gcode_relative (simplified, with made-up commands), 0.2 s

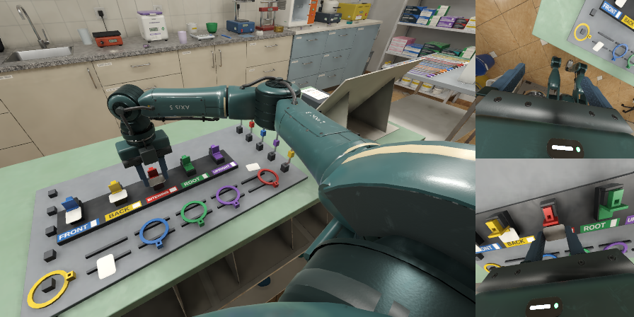R 528 -167 68, -5 1 -100, -17 -98 0, 40. L 362 206 285, 0 0 -100, 0 -100 0, 110. Base. Head -43 40. Camera 91 -58 465, 56 -52 -64, -68 -73 0

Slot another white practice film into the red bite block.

T1 G91 G1 X0.1 Y0.2 Z-4.3 A0.0 B0.3 C-0.3 S0.8
